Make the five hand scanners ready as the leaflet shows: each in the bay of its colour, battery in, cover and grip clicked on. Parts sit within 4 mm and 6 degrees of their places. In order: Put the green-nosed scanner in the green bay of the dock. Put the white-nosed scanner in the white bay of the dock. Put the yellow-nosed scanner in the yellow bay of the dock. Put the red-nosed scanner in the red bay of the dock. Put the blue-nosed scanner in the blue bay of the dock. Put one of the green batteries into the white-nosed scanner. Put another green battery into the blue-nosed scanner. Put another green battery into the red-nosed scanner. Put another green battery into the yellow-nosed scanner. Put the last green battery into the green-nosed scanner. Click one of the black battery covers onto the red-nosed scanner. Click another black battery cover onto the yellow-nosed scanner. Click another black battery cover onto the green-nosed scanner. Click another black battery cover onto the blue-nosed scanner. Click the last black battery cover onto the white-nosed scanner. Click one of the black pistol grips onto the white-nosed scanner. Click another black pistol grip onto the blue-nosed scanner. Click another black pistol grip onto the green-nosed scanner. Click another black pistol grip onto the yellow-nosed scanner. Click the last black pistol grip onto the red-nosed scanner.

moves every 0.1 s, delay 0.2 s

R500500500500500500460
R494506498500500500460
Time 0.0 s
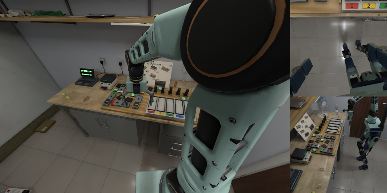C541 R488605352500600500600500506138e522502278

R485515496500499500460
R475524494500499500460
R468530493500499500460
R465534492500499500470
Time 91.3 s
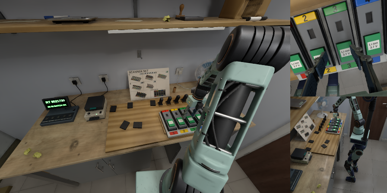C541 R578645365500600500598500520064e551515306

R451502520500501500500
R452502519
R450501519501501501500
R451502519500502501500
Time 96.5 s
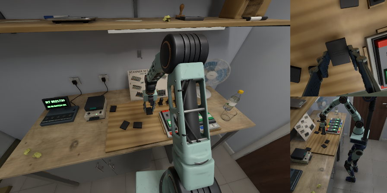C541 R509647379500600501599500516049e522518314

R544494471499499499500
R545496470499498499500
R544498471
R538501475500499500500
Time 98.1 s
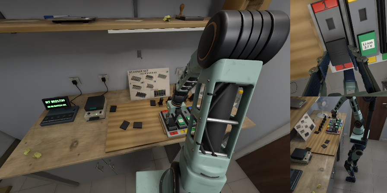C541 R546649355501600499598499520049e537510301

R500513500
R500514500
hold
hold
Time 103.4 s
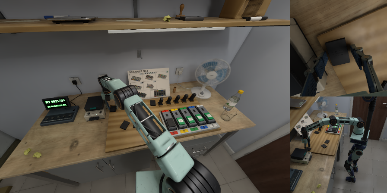C541 R426662398501600500600499507064e477570331

hold
R500500500
hold
hold
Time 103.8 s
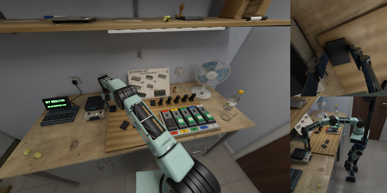C541 R426662398501600500600499506054e477570331

hold
R500498500
R500490500
R503482499
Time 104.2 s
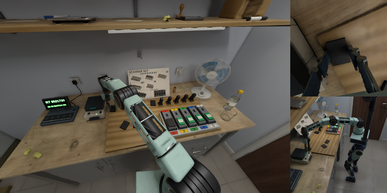C541 R426662398501600500600499506049e477570331

R518482495500499500500
R535486490
R546490487500498500500
R550492485
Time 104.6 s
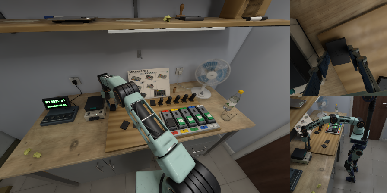C541 R429656397501600501600499506049e480562330

R552494484
R552494484499498499500
R551494484
R552494484499498499500
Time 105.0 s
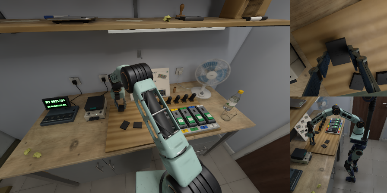C541 R450652391500600501600500508049e492541325

R551494485
R551494485499499500500
R551493485499498500500
R552493485
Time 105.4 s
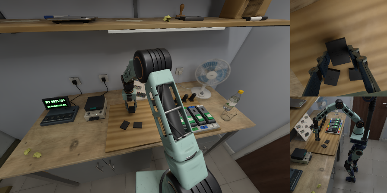C541 R473650385500600501599500511049e504528320

R550494486500499499500
R551494485500499499500
R551494485499498499500
R551494486
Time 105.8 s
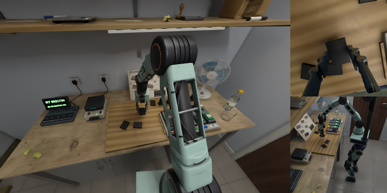C541 R495647378500600501599500514049e516519314

R551494486499499500500
R552494485500498500500
R552495485
R552497485500498499500
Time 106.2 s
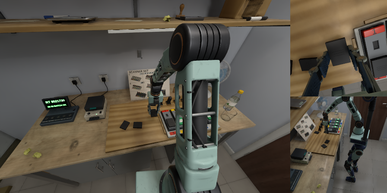C541 R517644372500600500599500516049e526514308

R551499485
R552500485499499499500
R551500485499498499500
R550501486
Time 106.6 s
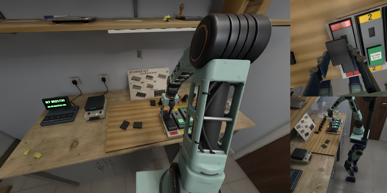C541 R540643365500600501598500519049e535511303

R542504488500499500500
R532507490
R517505495
hold
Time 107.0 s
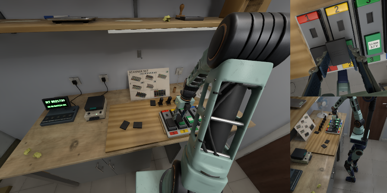C541 R561644359500600500598500521049e543511301

hold
hold
R500505500
R499510500500500499500
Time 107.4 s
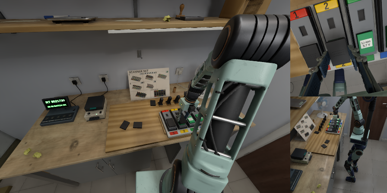C541 R566645358500600500598500521049e545511301

R499510500
R500508501
R500508500
R500509500
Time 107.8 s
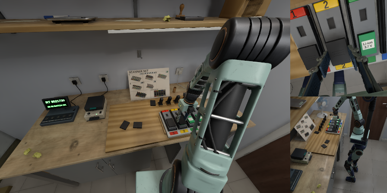C541 R565648358501600500598499521049e545512303

R500510500
R500514500
R500514500
hold
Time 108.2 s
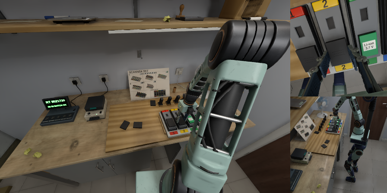C541 R566650359501600500598499521049e546513305

hold
R500504500
R500496500
R500494500
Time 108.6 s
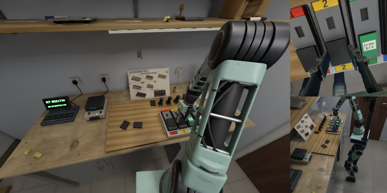C541 R566650359501600500598499521049e546513306

hold
hold
hold
R500501500
